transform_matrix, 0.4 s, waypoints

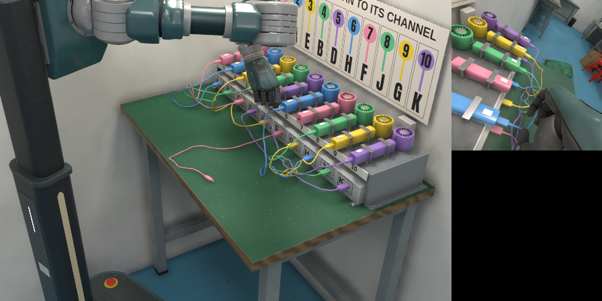R 487 -279 146, 18 -1 -98, -47 -88 -8, 11, tips 18 28 107, 17 66 108, 6 43 74, -10 40 66, -21 39 59. Base. Camera -645 -1069 892, 64 54 -55, 65 -76 0
matrix: 0.865 -0.469 0.179 0.487 -0.475 -0.880 -0.006 -0.279 0.160 -0.080 -0.984 0.146; gripper: 0.011; thumb: 0.018 0.028 0.107; index: 0.017 0.066 0.108; middle: 0.006 0.043 0.074; ring: -0.010 0.040 0.066; little: -0.021 0.039 0.059
base: 0.000 0.000 0.000

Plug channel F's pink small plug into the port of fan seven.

matrix: 0.581 -0.796 0.168 0.379 -0.794 -0.600 -0.096 -0.256 0.177 -0.078 -0.981 0.137; index: 0.017 0.065 0.108; middle: 0.006 0.043 0.073; ring: -0.010 0.040 0.065
